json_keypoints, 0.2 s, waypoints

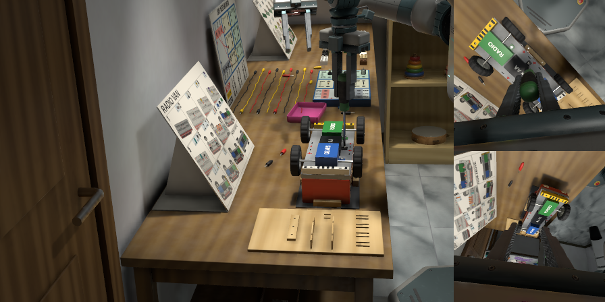R 545 -192 316, 0 66 -75, -100 0 0, 52. L 450 78 246, -1 0 -100, -68 73 1, 29. Base. Camera 718 1789 760, 3 -93 -36, -100 -1 -6
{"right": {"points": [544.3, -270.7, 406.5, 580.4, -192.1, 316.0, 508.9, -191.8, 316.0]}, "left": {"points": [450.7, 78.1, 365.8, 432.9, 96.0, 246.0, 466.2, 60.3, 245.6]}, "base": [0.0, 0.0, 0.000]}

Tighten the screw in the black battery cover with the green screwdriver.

{"right": {"points": [543.4, -270.3, 407.3, 580.1, -192.2, 316.6, 508.5, -191.8, 316.3]}, "left": {"points": [450.3, 78.4, 361.1, 435.8, 92.9, 241.3, 462.2, 64.5, 240.9]}, "base": [0.1, -0.1, -0.001]}
